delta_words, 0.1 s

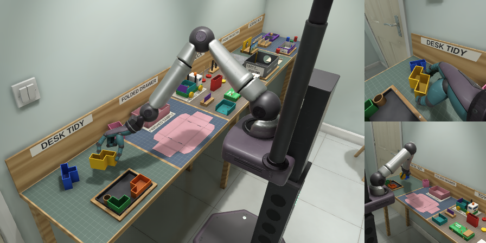R -265 809 885, -23 81 -55, -96 -11 24, 54, tips 15 9 125, 23 79 125, 7 79 126, -10 41 57, -21 40 52. Base. Camera 916, 2 58 81, 100 -4 0

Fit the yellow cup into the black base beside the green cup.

R right 47 up 12 near 62 cw 15 close 15t500510499i500496500m500494499r499501499l500501499 B500500500
